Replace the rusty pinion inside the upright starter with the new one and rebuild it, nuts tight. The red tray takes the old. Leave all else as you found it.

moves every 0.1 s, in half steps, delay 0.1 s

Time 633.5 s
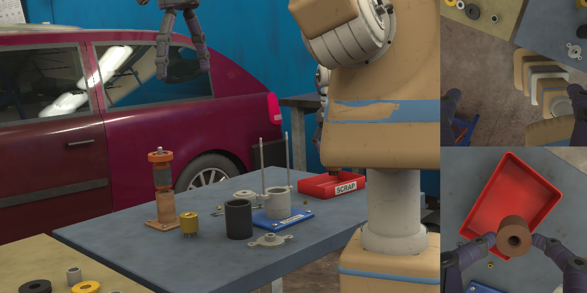C511 R578590640500600500591500459039t500472646i500528646e626498636 L485510481500600500544500590126t500575646i500426647e504437427

R506528513
R506542506
R504534501
R503520499
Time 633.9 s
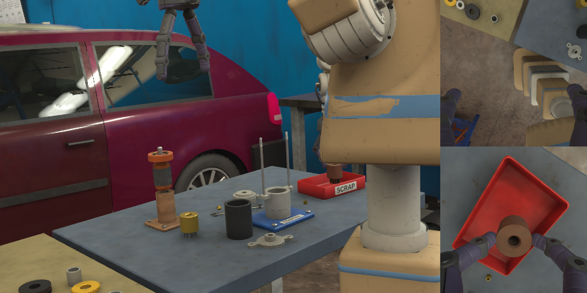C511 R579598642501600500591499459039t500472646i500528646e623498637 L485510481500600500544500590126t500575646i500426647e504437426

R501512498e494506500
R501506498e496508501
R499504497e497508501 Le501500504
R501502496
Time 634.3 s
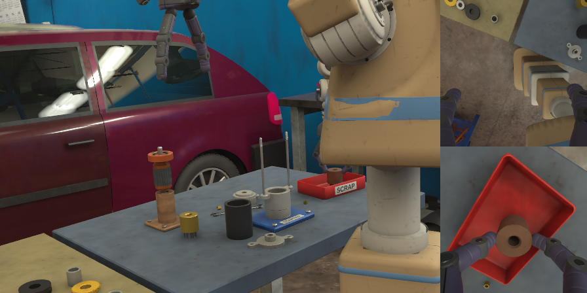C511 R579601642500600500591500459039t500472646i500528646e622499637 L485510481500600500544500590126t500575646i500426647e504437427

R501500496
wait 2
Rt500512497i500482495
Rt500504499i500494499
Rt500499500i500501500
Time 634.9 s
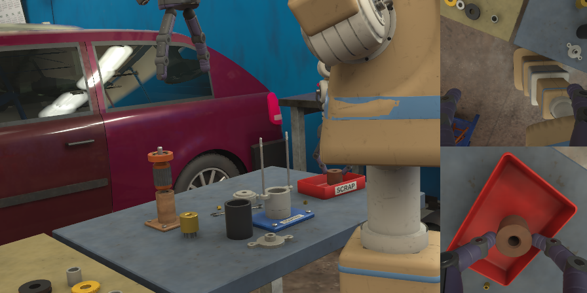C511 R579601642500600500591500459040t500471646i500528647e622499637 L485510481500600500544500590126t500575646i500426647e504437427

Rt500497500i500503500
Rt500495500i500505500
Rt500492500i500508500
R501498498i500506500
Rt500497500
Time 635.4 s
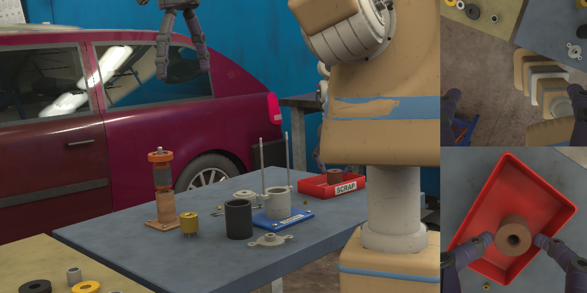C511 R579601642500600500591500459056t500463646i500535647e622499637 L485510481500600500544500590126t500575646i500426647e504437427

hold
hold
R501488496
R501478496
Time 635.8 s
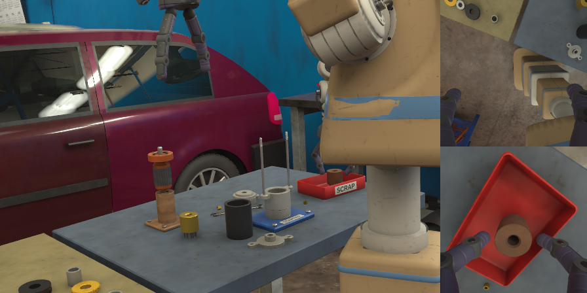C511 R579601642500600500591500459057t500463646i500536646e622499637 L485510481500600500544500590126t500575646i500426647e504437427

R501466498
R501458498
R501462498
R501474498
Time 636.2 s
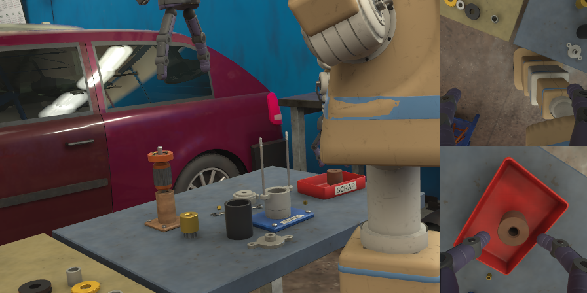C511 R579594642500600500591500459057t500463646i500536646e626499637 L485510481500600500544500590126t500575646i500426647e504437427

R501486498
hold
hold
B501502505
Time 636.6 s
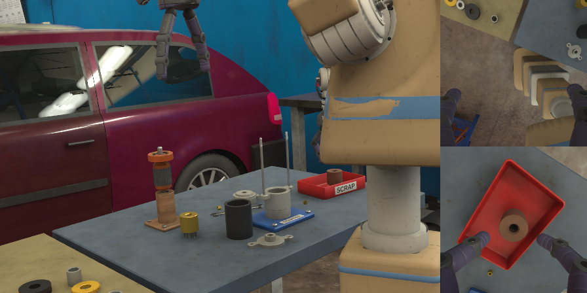C511 R579592642500600500591500459057t500463646i500536646e626499636 L485510481500600500544500590126t500575646i500426647e504437427

B503509519
B505517535
B506521543
B506519539
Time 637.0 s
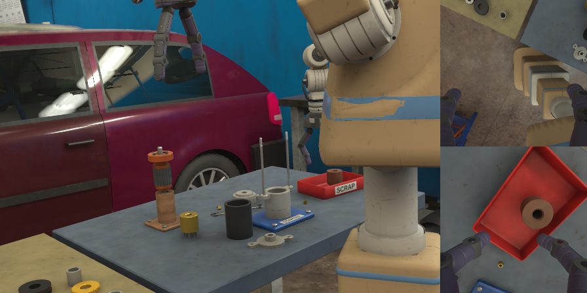C511 R562592637500600500595500467057t500463646i500536646e609498635 L482510467500600500536500593126t500575646i500426647e507437415

B504512525
hold
R509500505
hold
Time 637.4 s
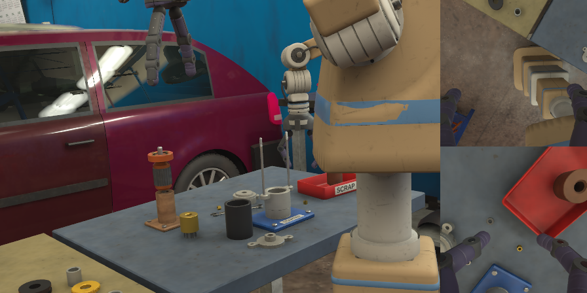C511 R554592634500600500596500471057t500463646i500536646e601499634 L483510461500600500532500595126t500575646i500426647e509437410

hold
hold
hold
hold
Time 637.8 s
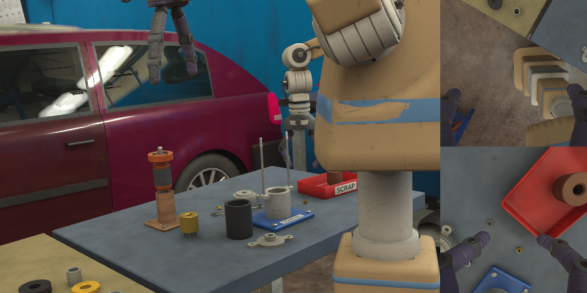C511 R554592634500600500596500472057t500463646i500536646e601499634 L482510461500600500531500595126t500575646i500426647e508437410

hold
hold
hold
R489494488
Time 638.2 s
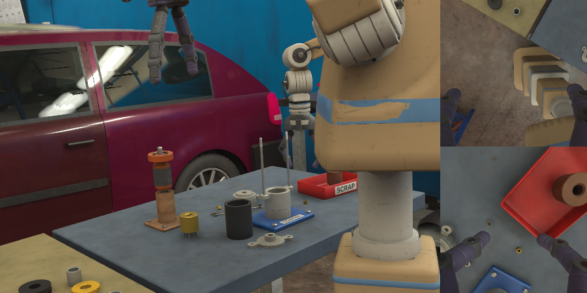C511 R554592634500600500596500471057t500463646i500536646e601499634 L482510461500600500532500595126t500575646i500426647e508437410

R475490474
R454484456
R435480443
R426478433
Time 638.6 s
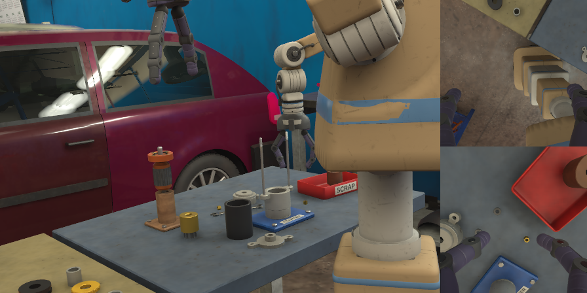C511 R545590626500600500596500472057t500463646i500536646e590496635 L482510461500600500531500595126t500575646i500426647e508437410

R423476430
R421476429
R421478429
R423478430
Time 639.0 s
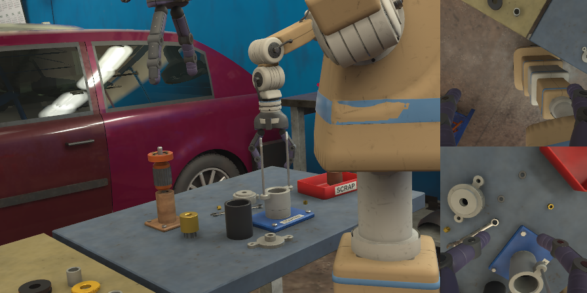C511 R527586611501600500596500471057t500463646i500536646e569492632 L482510461500600500532500595126t500575646i500426647e509437410

R423478430
R421484429
R423492430e410494449
R423502430e413498441
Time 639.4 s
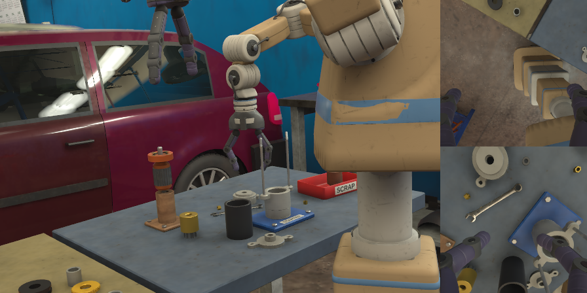C511 R510583597501600500596499471057t500463646i500536646e549490623 L482510461500600500532500595126t500575646i500426647e509437410

R423510430e418506437
R422514432e423514430
R424514433
R424512433
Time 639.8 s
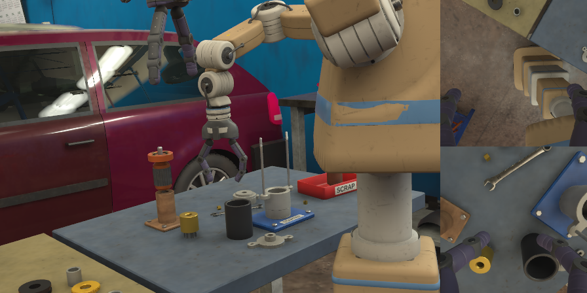C511 R493586582501600500596499471057t500463646i500536646e532492608 L482510461500600500532500595126t500575646i500426647e509437410

R424514433
R429516437
R440518447
R460520464
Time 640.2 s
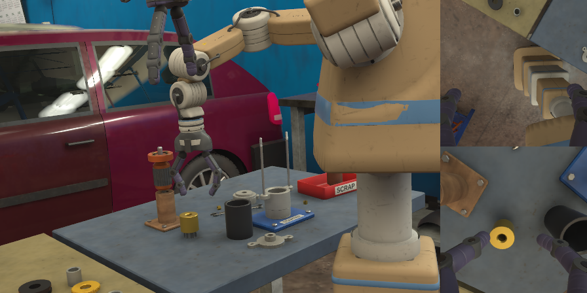C511 R477590568501600500596499471057t500463646i500536646e521497589 L482510461500600500532500595126t500575646i500426647e509437410

R479518482
R494510494
hold
hold
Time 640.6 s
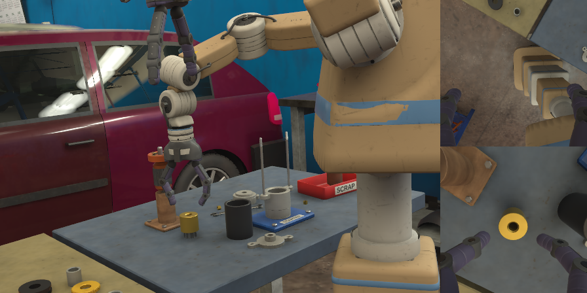C511 R474593566500600500596500472057t500463646i500536646e519499584 L482510461500600500532500595126t500575646i500426647e509437410

hold
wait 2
R504498501
R505498504
hold
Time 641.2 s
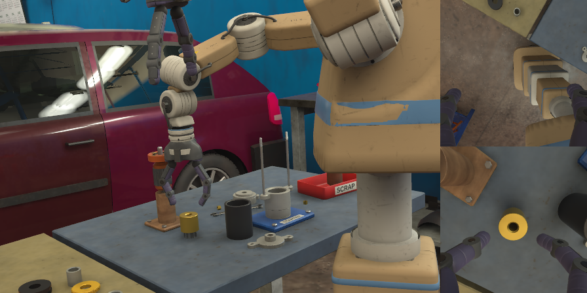C511 R474593566500600500596500471057t500463646i500536646e519499585 L482510461500600500532500595126t500575646i500426647e509437410

hold
hold
R502508501
R502518501
R504528501
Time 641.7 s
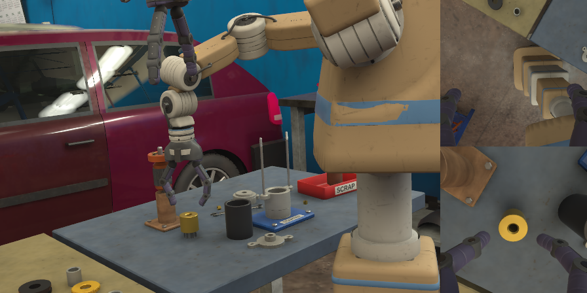C511 R474595566500600500596500471057t500463646i500536646e519501584 L482510461500600500532500595126t500575646i500426647e509437410

R504530501
R503528499
R503520499
R504512501
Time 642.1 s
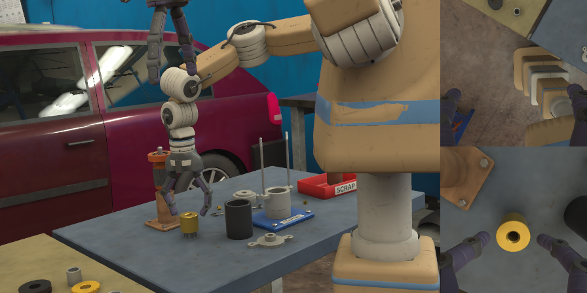C511 R474601566500600500596500472057t500463646i500536646e519505582 L482510461500600500532500595126t500575646i500426647e509437410

hold
hold
hold
Rt500505500i500495500
hold
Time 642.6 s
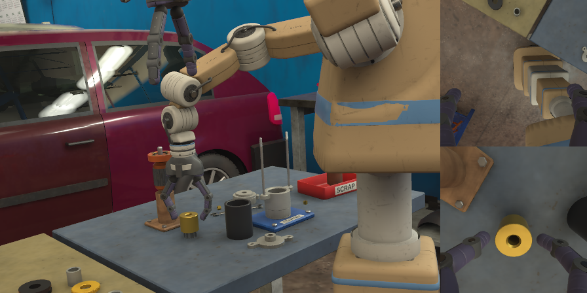C511 R474602566500600500596500471055t500464646i500536647e519505582 L482510461500600500532500595126t500575646i500426647e509437410

Rt500505500i500495500
Rt500505500i500495500
Rt500505500i500495500
Rt500505500i500495500
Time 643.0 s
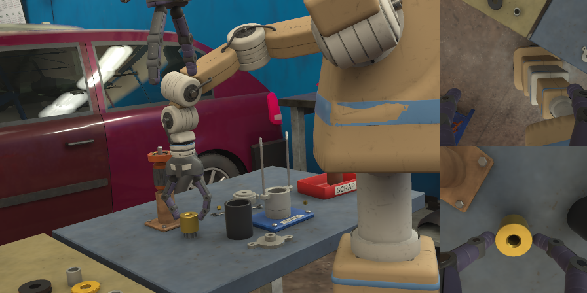C511 R474602566500600500596500471042t500471646i500529647e519505582 L482510461500600500532500595126t500575646i500426647e509437410

Rt500501500i500499500
Rt500506498i500492498
Rt500511497i500483495
Rt500516495i500476492
R504496499
Rt500516495
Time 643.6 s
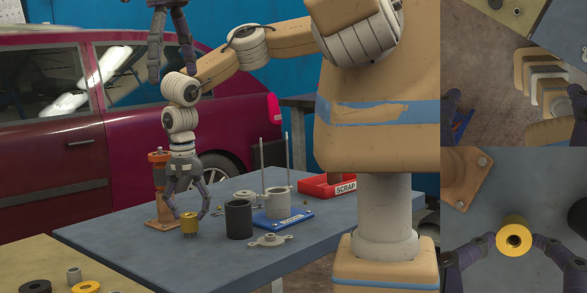C511 R474602566500600500596500472038t500472646i500527646e519505582 L482510461500600500532500595126t500575646i500426647e509437410

hold
hold
R502482501
R502464501
R504438501
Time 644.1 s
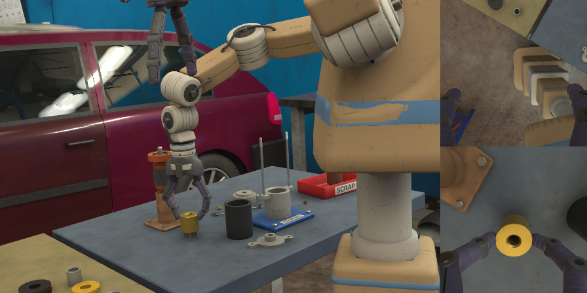C511 R474599566500600500596500472038t500473646i500527646e519503583 L482510461500600500532500595126t500575646i500426647e509437410

R504414499
R504400499
R504396499
R504398499e507430498
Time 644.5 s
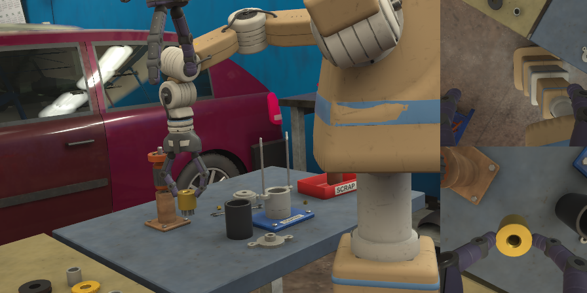C511 R474583566500600500596500471038t500473646i500527646e521491587 L482510461500600500532500595126t500575646i500426647e509437410

R504406499e510424491
R504432499e507448487
R502454501e504470489
R502476501e501488492
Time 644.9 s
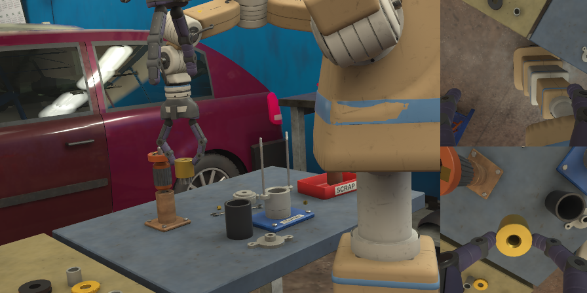C511 R474565566500600500596500471038t500473646i500527646e522479586 L482510461500600500532500595126t500575646i500426647e509437410

Re498498493
hold
hold
hold
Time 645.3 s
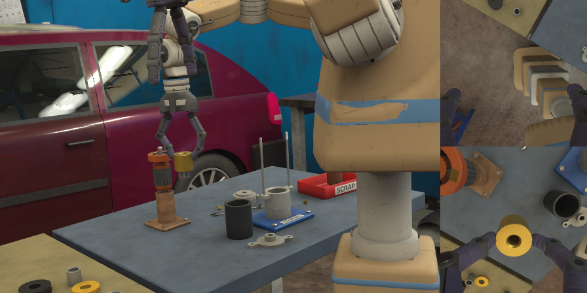C511 R474564566500600500596500471038t500473646i500527646e523478586 L482510461500600500532500595126t500575646i500426647e509437410

hold
R504498499
hold
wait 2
B499497495
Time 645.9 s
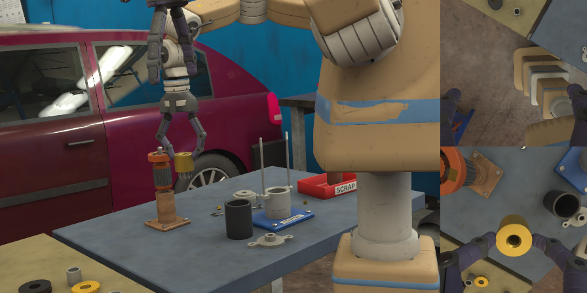C511 R474565566500600500596500471038t500473646i500527646e522478586 L482510461500600500532500595126t500575646i500426647e509437410

B497490481
B495482465
B493478457
B493479459
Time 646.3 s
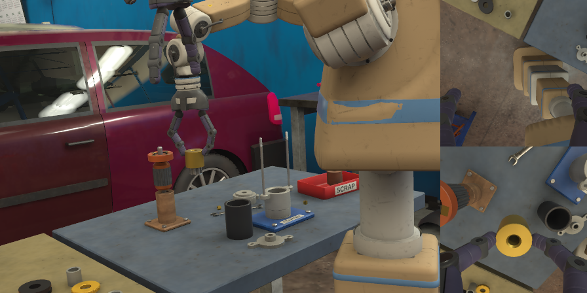C511 R485565580500600500593500463038t500473646i500527646e535478596 L483510475500600500540500592126t500575646i500426647e506437422

B496487474
hold
hold
R499496491
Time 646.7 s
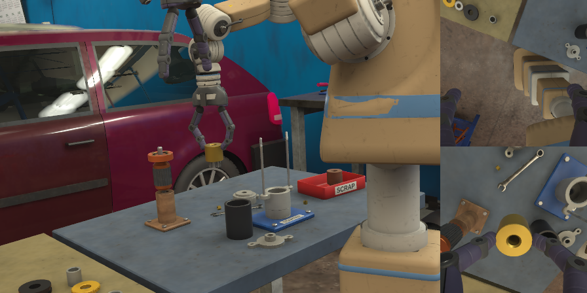C511 R491565587500600500591500459038t500473646i500527646e541478599 L484510481500600500544500590126t500575646i500426647e504437427

hold
hold
hold
hold
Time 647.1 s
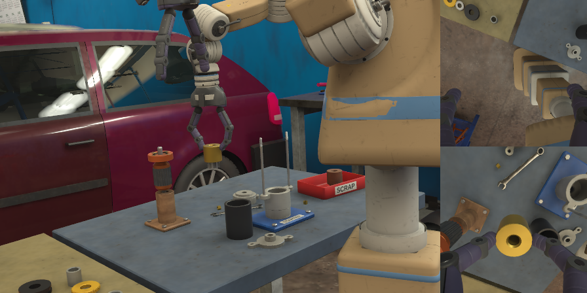C511 R491565587500600500591500459038t500473646i500527646e542478600 L485510482500600500544500590126t500575646i500426647e504437427

hold
R513484498
R530468498e520468516
R554444498e538448530
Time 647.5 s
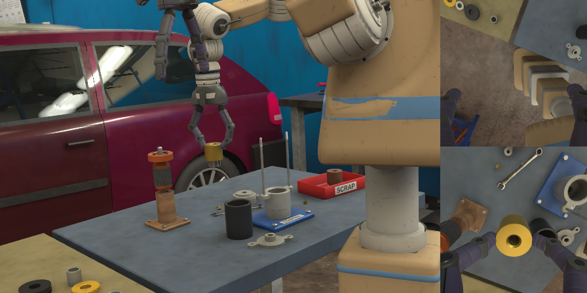C511 R494562587500600500591500459038t500473646i500527646e544475602 L484510481500600500544500590126t500575646i500426647e504437427

R572428496e552434533
R580418495e561430532
R584416496e568428524
R589424495e570438525
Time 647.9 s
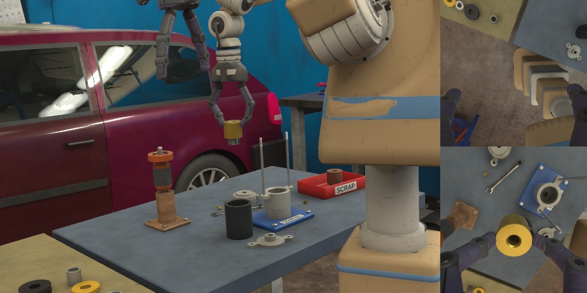C511 R512544586499600501591501459038t500473646i500527646e557460609 L485510481500600500544500590126t500575646i500426647e504437427

R593444495e568460530
R580498495e543496534
R565552498e513528534
R541588498e488548528
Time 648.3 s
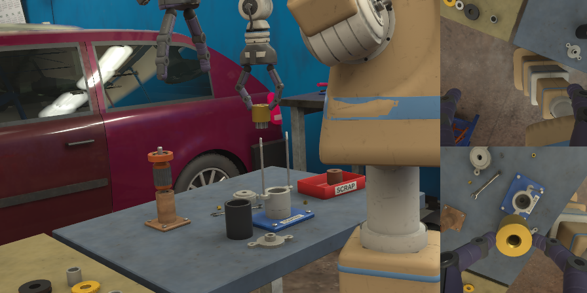C511 R526545585499600500591501459038t500473646i500527646e567458617 L485510481500600500544500590126t500575646i500426647e504437428

R524604498
R516606497
R514606496
R510596497
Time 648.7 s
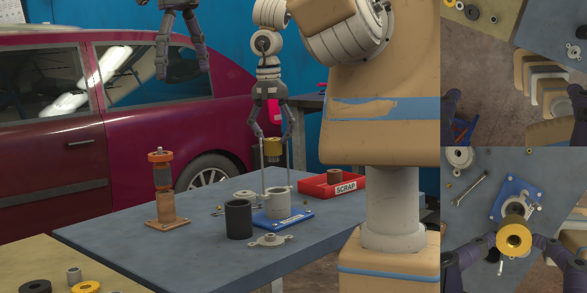C511 R530569585501600500591499459038t500473646i500527646e560473620 L485510481500600500544500590126t500575646i500426647e504437428

R507582498
R504562499
R501538498
R503518499
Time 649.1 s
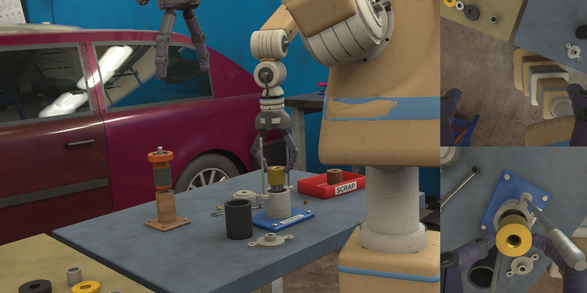C511 R530584585501600500591500459038t500473646i500527646e556483620 L485510481500600500544500590126t500575646i500426647e504437428

hold
hold
hold
hold
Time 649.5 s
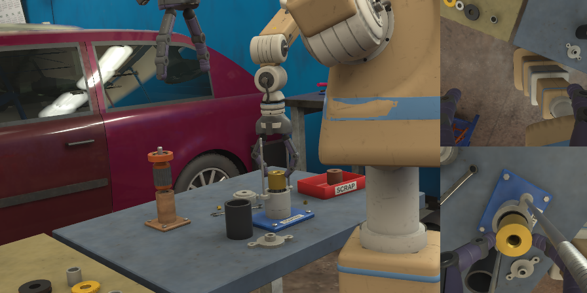C511 R530585585500600500591500459038t500473646i500527646e556484620 L485510481500600500544500590126t500575646i500426647e504437428

R500494500
hold
R500494500
hold
hold
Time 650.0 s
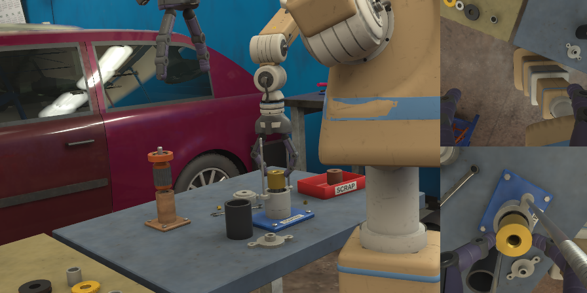C511 R530584585500600500591500459038t500473646i500527646e556484620 L485510481500600500544500590126t500575646i500426647e504437428

hold
R501498498
R503504499
R503506499
R503508499
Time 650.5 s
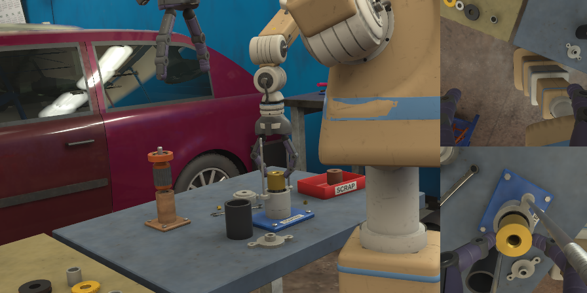C511 R530586585500600500591500459038t500473646i500527646e556485620 L485510481500600500544500590126t500575646i500426647e504437428

R503508499
R503508499
R503506499
R503508499
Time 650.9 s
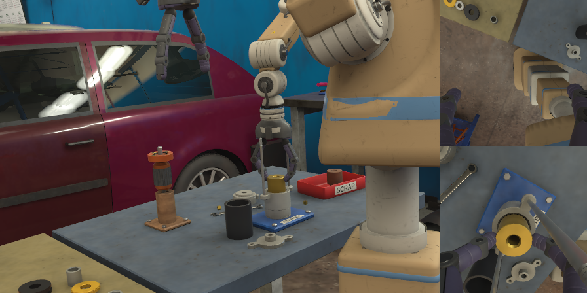C511 R530588585500600500591500459038t500473646i500527646e555487620 L485510481500600500544500590126t500575646i500426647e504437428

R503508499
R503508499
R503506499
R503506499
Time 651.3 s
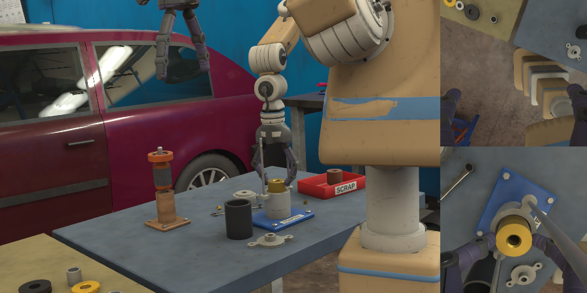C511 R530591585500600500591500459038t500473646i500527646e554489620 L485510481500600500544500590126t500575646i500426647e504437428

R503508499
R503508499
R503504499
hold
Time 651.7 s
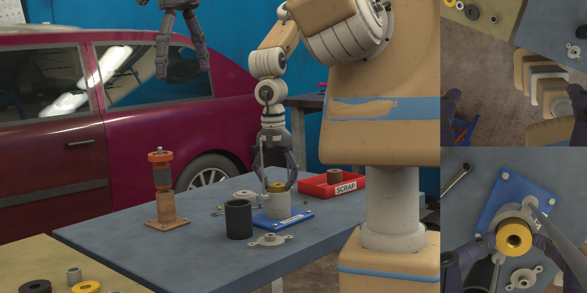C511 R530593585500600500591500459038t500473646i500527646e554490620 L485510481500600500544500590126t500575646i500426647e504437428

hold
R500498500t500512497i500483495
Rt500504499i500494499
Rt500499500i500501500
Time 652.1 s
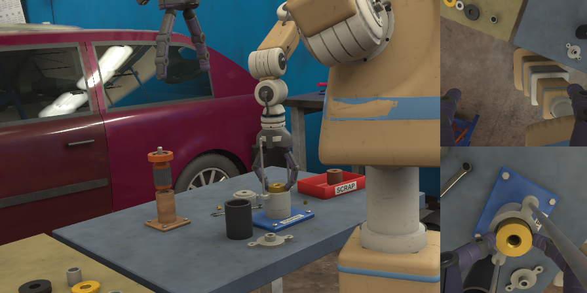C511 R530593585500600500591500459039t500472646i500528646e554490620 L485510481500600500544500590126t500575646i500426647e504437428

Rt500497500i500503500
R503498499t500495500i500505500
Rt500492500i500508500
Ri500509500
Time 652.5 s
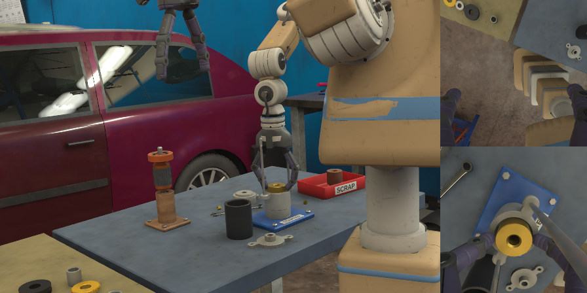C511 R530593585500600500591500459049t500467646i500532646e554490620 L485510481500600500544500590126t500575646i500426647e504437428

Ri500508500
Rt500499500i500503500
Ri500499500
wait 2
R503482499t500489500i500510500
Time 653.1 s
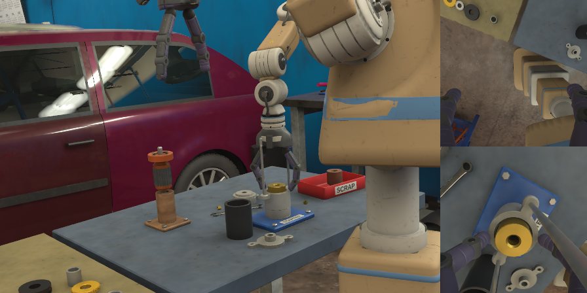C511 R530593585500600500591500459058t500463646i500537646e554490620 L485510481500600500544500590126t500575646i500426647e504437428

R503464499
R503438499
R502414501500500500500
R498402506e527432503
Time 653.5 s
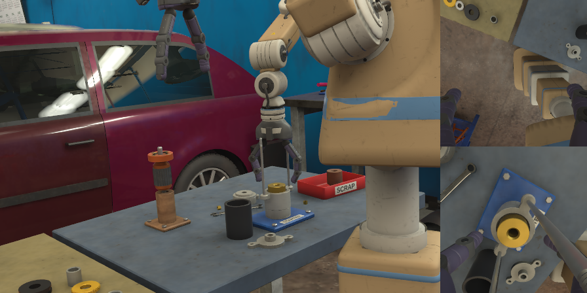C511 R530583585500600500591500459078t500453646i500547646e557482621 L485510481500600500544500590126t500575646i500426647e504437428

R496398511e532428501
R493398519e538432501
R491400526
R484408539
